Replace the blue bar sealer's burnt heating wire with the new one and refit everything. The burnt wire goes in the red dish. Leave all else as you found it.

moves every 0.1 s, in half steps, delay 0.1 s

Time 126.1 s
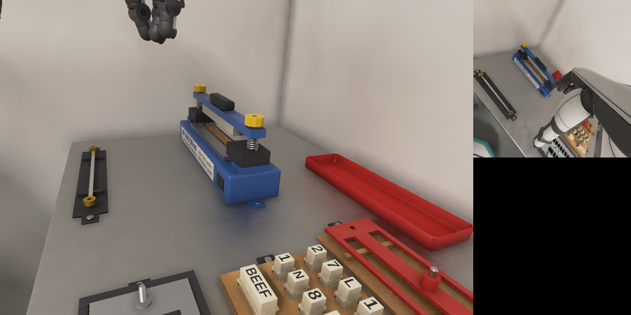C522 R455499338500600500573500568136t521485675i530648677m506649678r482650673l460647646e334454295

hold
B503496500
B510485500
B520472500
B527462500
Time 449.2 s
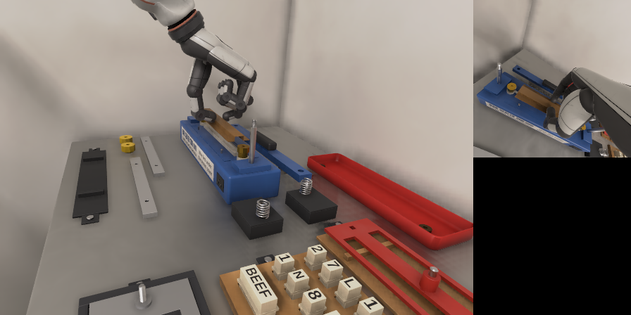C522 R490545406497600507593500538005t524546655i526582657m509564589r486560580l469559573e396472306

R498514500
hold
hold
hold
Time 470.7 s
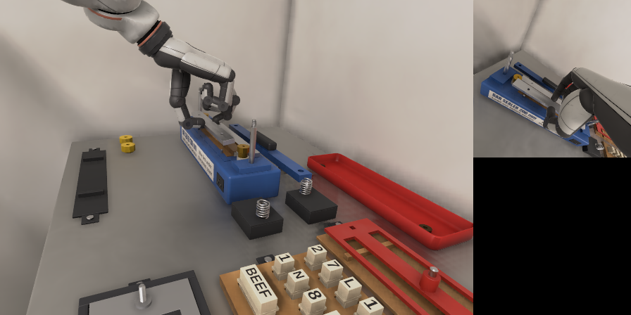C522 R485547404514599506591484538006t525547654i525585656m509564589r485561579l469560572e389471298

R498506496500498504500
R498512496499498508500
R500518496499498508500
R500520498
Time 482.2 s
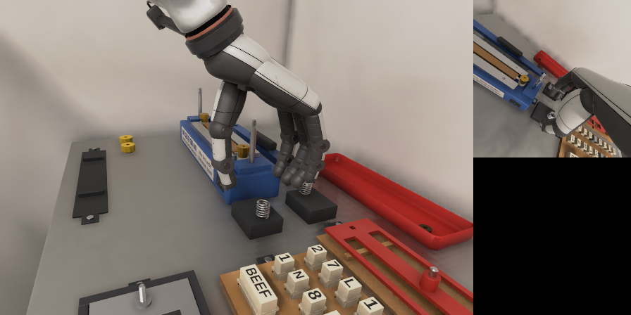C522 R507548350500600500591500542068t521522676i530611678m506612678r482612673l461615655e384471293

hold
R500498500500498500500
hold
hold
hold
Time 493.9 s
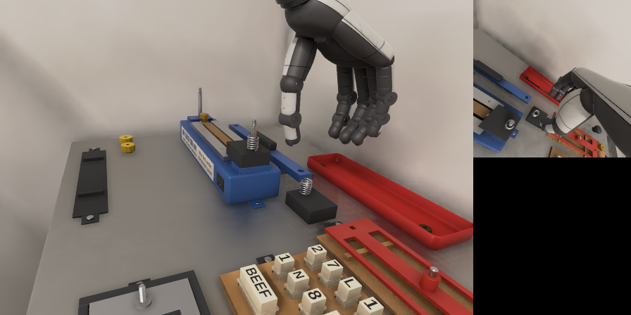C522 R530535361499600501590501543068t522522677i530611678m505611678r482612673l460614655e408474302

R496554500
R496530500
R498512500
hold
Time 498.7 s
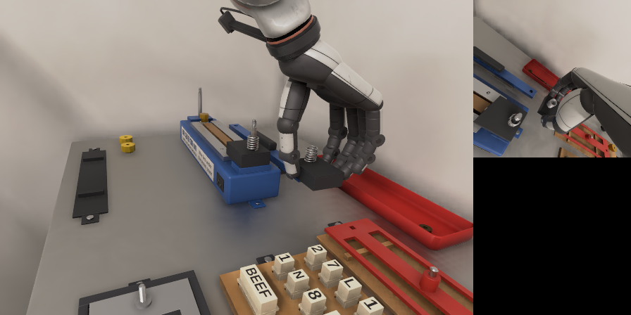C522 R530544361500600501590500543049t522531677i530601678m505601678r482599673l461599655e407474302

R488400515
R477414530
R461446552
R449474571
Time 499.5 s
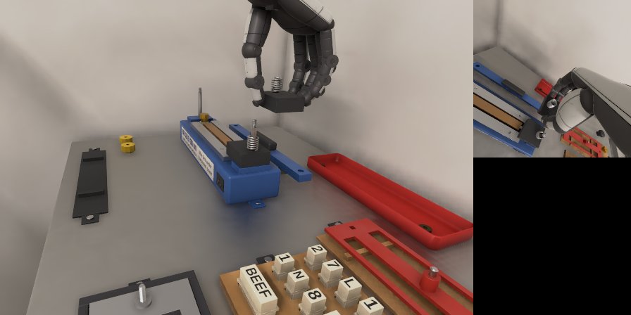C522 R514523384500600500590500543049t522531677i529601678m505601678r482599673l461599655e403473305

R439498582
R439498582
R442498581
R444498579
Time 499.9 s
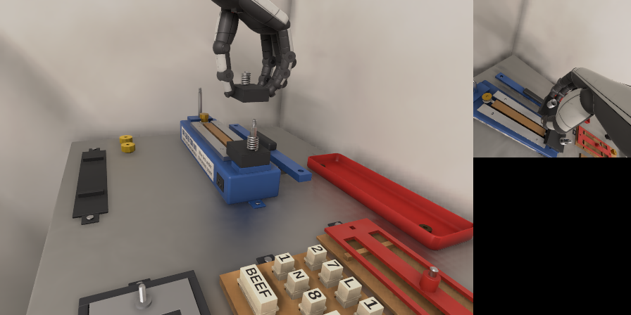C522 R501523402500600500590500543049t522531677i529601678m505601678r482599673l461599655e402474309

R444498579
R441498582
R441498582
R442498581
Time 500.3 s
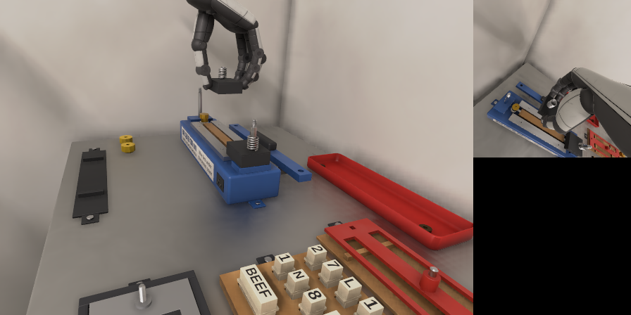C522 R489523420500600500590500543049t522531677i529601678m505601678r482599673l461599655e402476317

R444500577
R451500569500500500500
R464502555
R480504536
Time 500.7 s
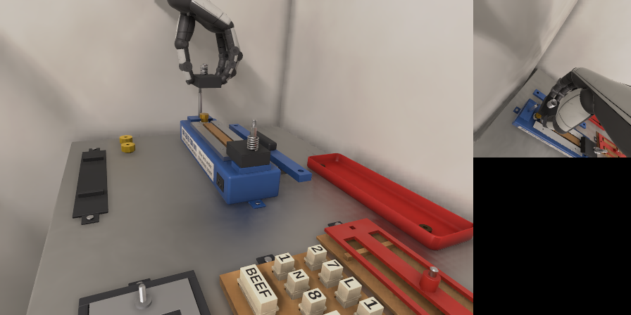C522 R478524437500600500590500543049t522531677i529601678m505601678r482599673l461599655e403480327

R492502515
hold
hold
hold
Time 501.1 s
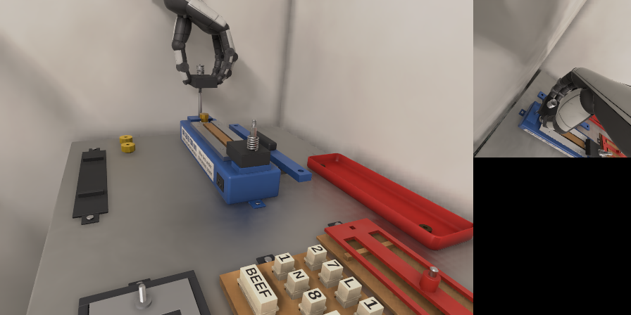C522 R476524441500600500590500543049t522531677i529601678m505601678r482599673l461599655e404481331

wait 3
Rt499518496m501495499
hold
R500496496
hold
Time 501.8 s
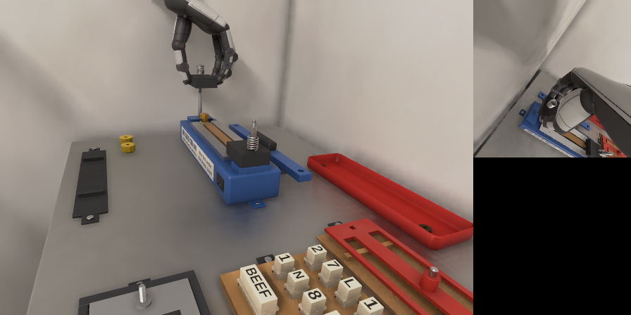C522 R476524441500600500590500543049t521531677i529601678m506601678r482600673l461599655e404481331

R500496496
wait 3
R498498496502500500500
R498500496
R498504496
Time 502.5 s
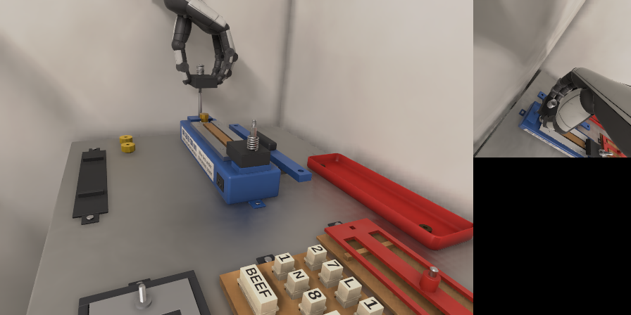C522 R476524440500600501590500543049t521531677i529601678m506601678r482600673l461599655e403481330

R500508496
R500510496
R500508496
R500508498
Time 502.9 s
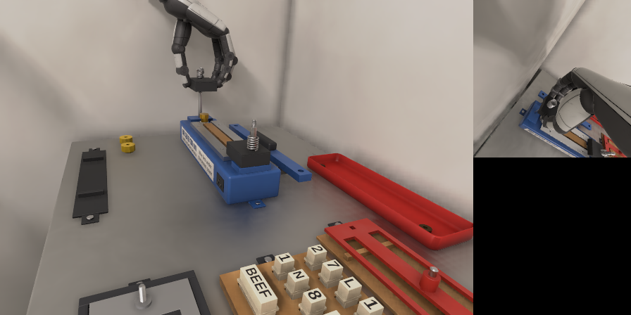C522 R476527440500600501590500543049t521531677i529601678m506601678r482600673l461599655e403481329

R500510498
R498510496
R498508496
R500508498
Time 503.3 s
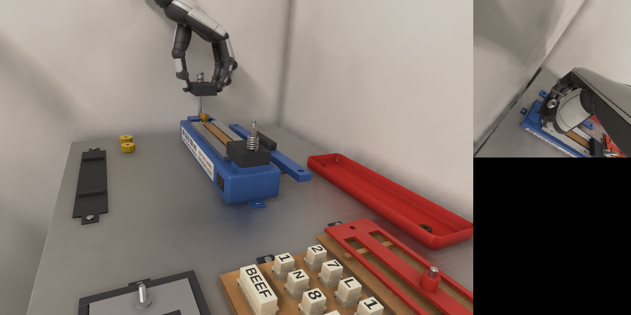C522 R476529440500600501590500543049t521531677i529601678m506601678r482600673l461599655e403480329

R500506498
hold
hold
R500512496
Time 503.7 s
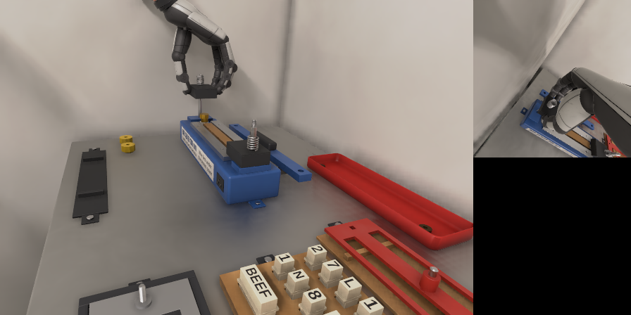C522 R476530440500600501590500543049t521531677i530601678m506601678r482600673l461599655e403480329

R500530496
R500542498
R500540496
R498538496
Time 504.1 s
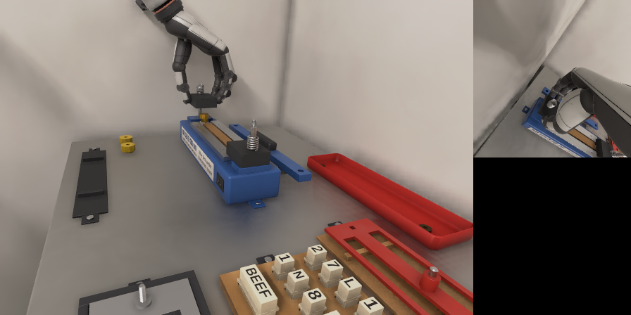C522 R476538440500600501590500543049t521531677i530601678m506601678r482600673l461599655e403480328

R498534496
R500524496
R500516498
hold
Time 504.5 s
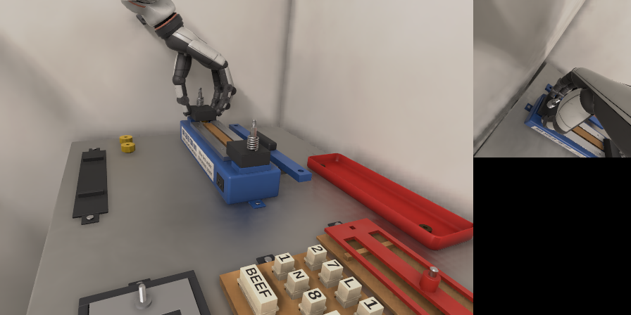C522 R476545440500600501590500543049t521531677i530601678m506601678r482600673l461599655e402480328

hold
R500498496
hold
Rt500514498i500492499m500496499r501498500
Rt500505500i500497500m500499500r500499500
Rt500499500i500501500m500501500r500501500l500501500
Rt500499500i500501500m500501500r500501500l500502500
Rt500498500i500502500m500502500r500502500l500503500
Rt500498500i500502500m500503500r500503500l500503500
Rt500495500i500506500m500506500r500507500l500507500
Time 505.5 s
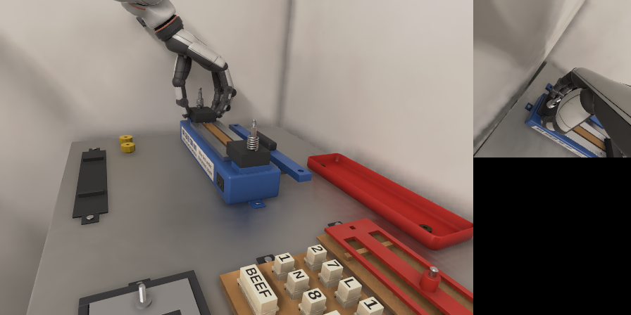C522 R476545440500600501590500543053t522528677i530603678m506602678r482601673l461600655e402480328

Rt500493500i500508500m500508500r500510500l500514500
hold
Rt500498500
hold
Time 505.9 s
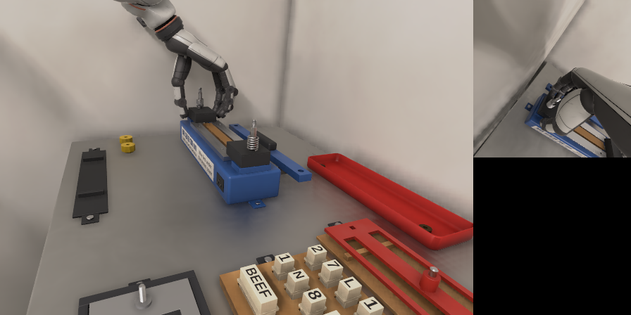C522 R476545440500600501590500543067t521522677i530611678m506610678r482611673l461614655e402480328

hold
R500494498
R500476498
R500454498
R498432496
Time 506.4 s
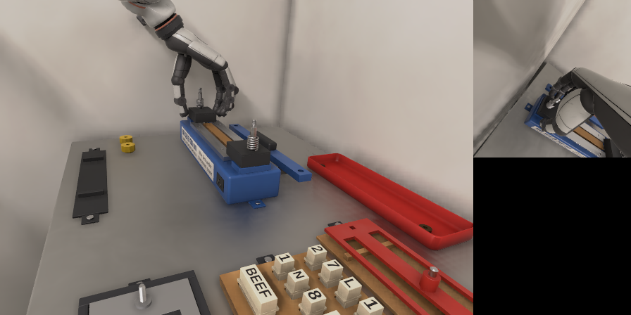C522 R476544440500600501590500543068t521522677i530611678m506611678r482612673l461615655e402480328

R505422494
R525428488500498500500
R550448479500496500500
R574474467500494500500
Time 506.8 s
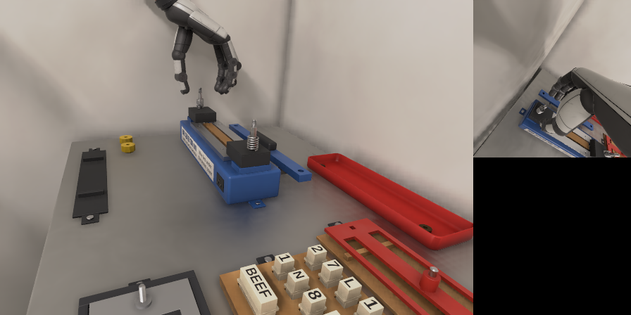C522 R478528439500600501590499543068t521522677i530611678m506611678r482612673l461615655e404480329

R588494461500494500500
R589514455500496500500
R583528452500496500500
R573544451
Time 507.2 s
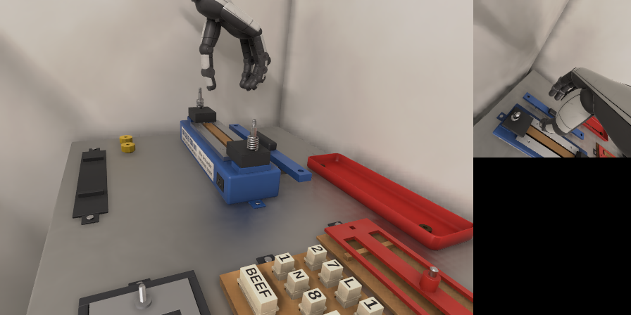C522 R496527432500600500588500547068t521522677i530611678m506611678r482612673l461615655e410482328

R563554452
R551560453
R545558456
R534546465
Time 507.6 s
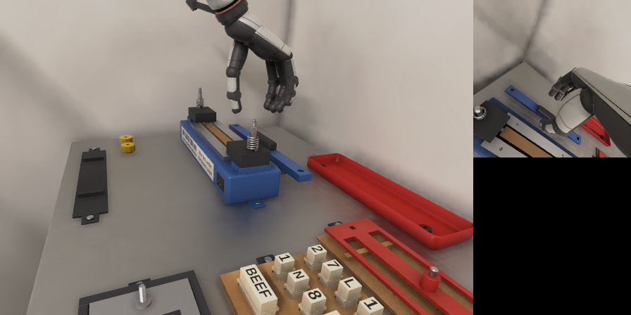C522 R510538422499600500588501548068t521522677i530611678m506611678r482612673l461615655e414482325

R523530476
R509512489
R501504494
R498498498
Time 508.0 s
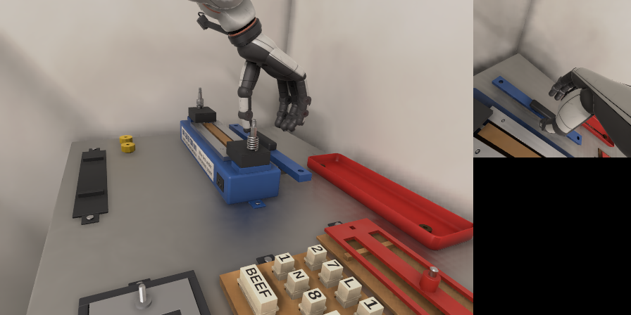C522 R516546417500600500588500548068t521522677i530611678m506611678r482612673l461615655e416482323

hold
hold
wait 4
R498498500
hold
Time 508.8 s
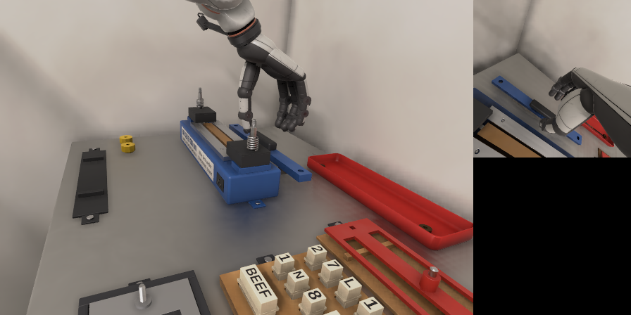C522 R516546417500600500588500548068t521522677i530611678m506611678r482612673l461615655e415482323

hold
hold
R496506500500498500500t500508500i500493500m500494500r500494500l500496500
R492516501t500513500i500488500m500488500r500489500l500490500
R494520499500498500500t500514499i500487499m500487499r500488500l500489500
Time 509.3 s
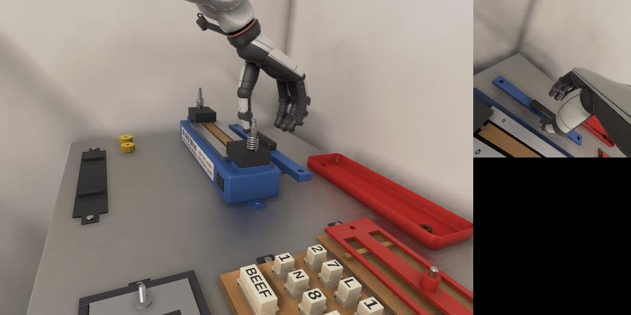C522 R515546417500600500587500548065t522523677i530610679m506610678r482611673l461614655e415482323

R496520498t500502499i500498499m500499499l500491500
R500518498t500507498i500496499m500498499r500494500l500493500
R498520498t500502500i500496500m500496500l500497500
R498520498t500502500i500497500m500496500l500497500
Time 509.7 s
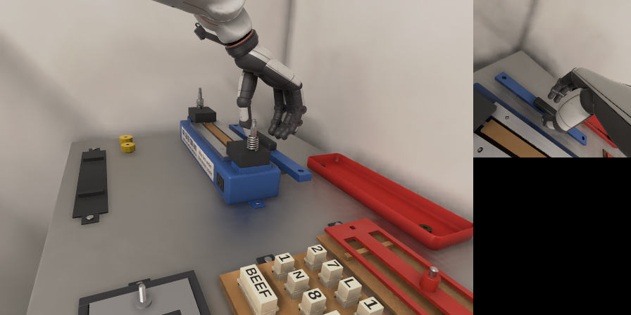C522 R515551417500600500587500549045t522534676i530600678m506601677r482598673l460602655e415482323

R498516498t500500501i500498501m500496501
R500508498t500504499i500498500m500499500
Rt500500501i500499500
Rt500503499i500498499m500499499
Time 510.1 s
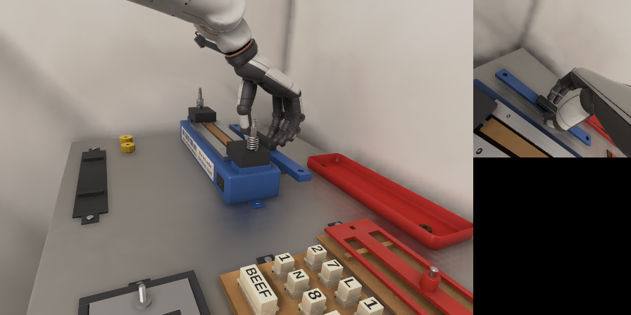C522 R514555417500600500587500549038t522537676i530596678m506596678r482596673l460599655e415482323

Rt500499500i500501500m500499500
Rt500502500i500498500m500498500r500497500l501496500
Rt500502501i500497501m500496501r500494500l501494500
Rm500496500
Rt500504500i500495500m500495500r500494500l500494500
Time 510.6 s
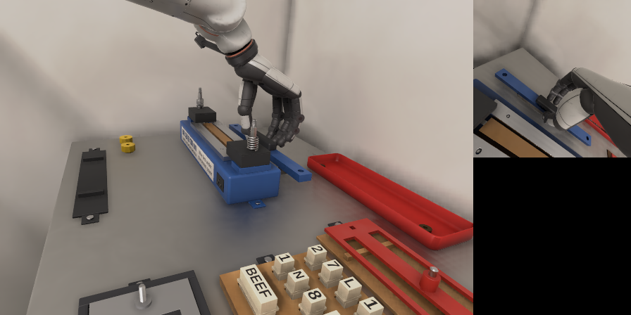C522 R515555417500600500587500549031t522540677i530593678m506593678r482592673l461594655e415482323

Rt499505500i500494500m500495500r500494500l500494500
Ri500494500m500495500r500494500l500494500
Rt500501500i500494500m500495500r500494500l500494500
Rt500499500i500499500m500495500r500494500l500494500
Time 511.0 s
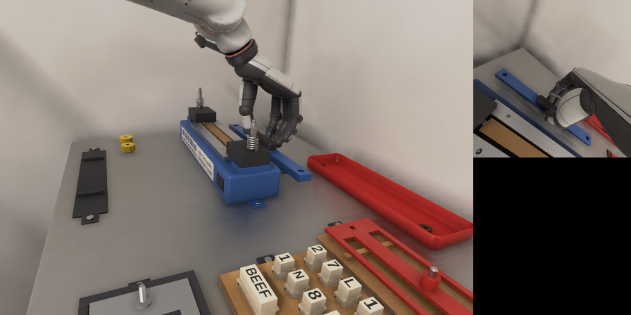C522 R515555417500600500587500549021t521544677i530587679m506586678r482585673l461587655e415482323

Rm500495500r500494500l500494500
R498500498t500502500i500497499m499500500r500497500
Rt500509498i500493498m500500499l500499500
Rt501511497m500500499
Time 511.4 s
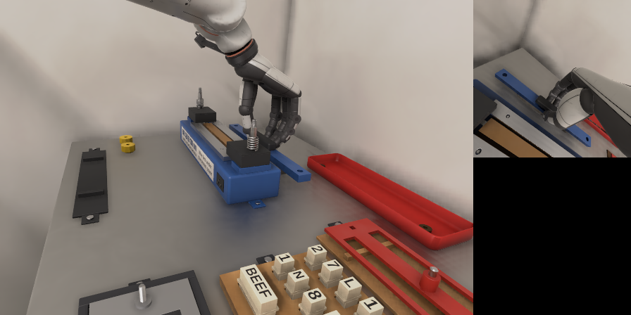C522 R515555417500600500587500549020t521543677i530586678m505583678r482579673l461580655e415482323

Rt501511497i500493498m500498499r500498499
Rt501511497
Rt501512497i499493498m500497499
Rt501513496i499493498
Rt501514496i499492498
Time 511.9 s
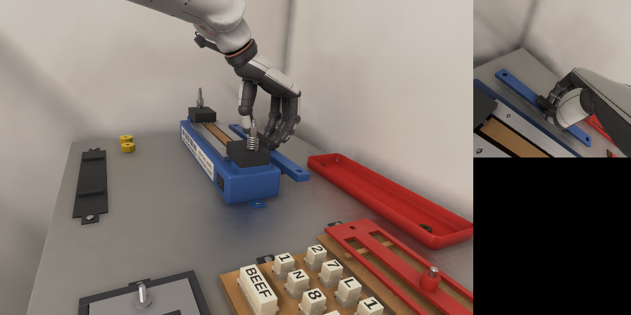C522 R514555417500600500587500549018t522544677i530584678m505583677r482579673l461581656e415482323

Rt501515496r501498499
Rt501516496i500491497
hold
Rt501518495i500490497m501497499r500498499
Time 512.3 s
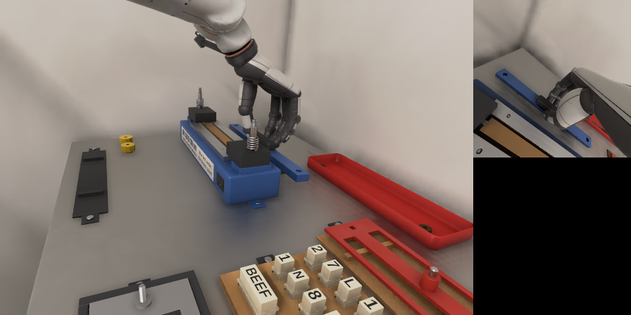C522 R514555417500600500587500549017t522544676i530584678m505582677r483579673l461581656e415482323

hold
Rt501520495i499489497
Rt501521494
hold
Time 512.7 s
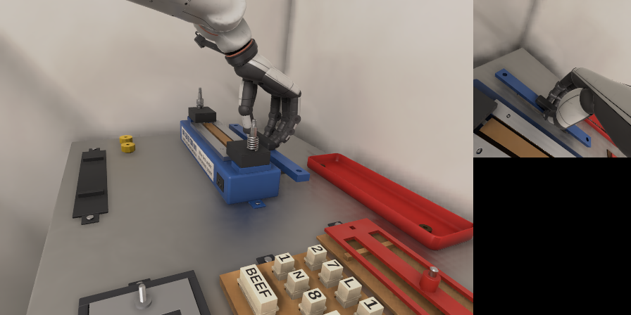C522 R514555417500600500587500549017t522545677i530584679m506582677r482579673l461581656e415482323

Rt501523493i499488496m500496498r500497499
hold
Rt502524492i499486495m500495498
Rt502525492r501496499
Rt502526491
hold
Rt502528491i499484495m500494498r500496498
R500498498
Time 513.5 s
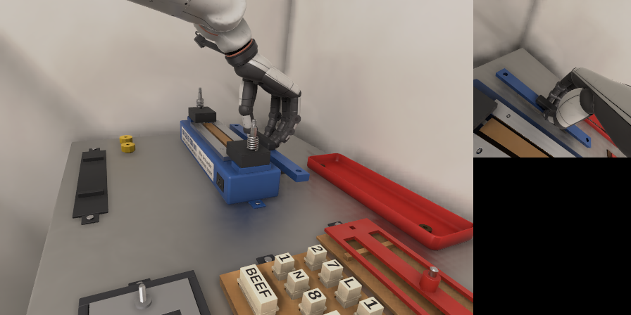C522 R514555417500600500587500549016t522545676i530584679m506582677r482579673l461581656e415482323

R500486498t502529490i499483494m500494497
R500470498t502530489r501496498
R500444498
R498422498
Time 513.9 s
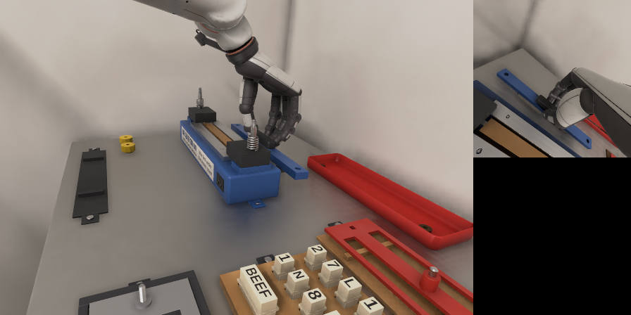C522 R515553417500600500587500549016t522546677i529584679m506582677r482578673l461581656e415482323

R498404498
R498398498
R489400493
R473414487
